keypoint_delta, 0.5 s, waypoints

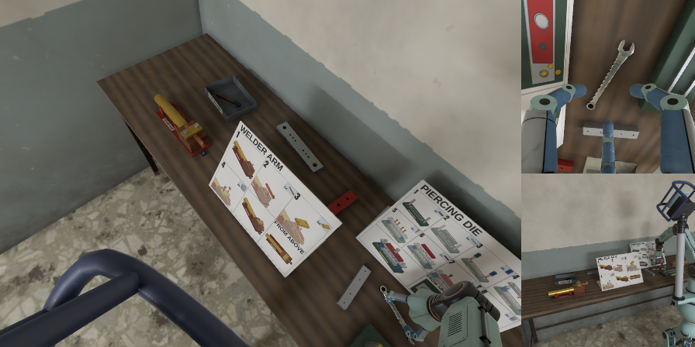R 465 852 31, 0 100 0, -91 0 -42, 73, tips 0 -44 147, 38 22 146, -39 23 146. Base. Camera 930, 5 88 48, 100 -6 0

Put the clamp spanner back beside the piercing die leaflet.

R476392483503501501495501497t500500499i500500500m500500500
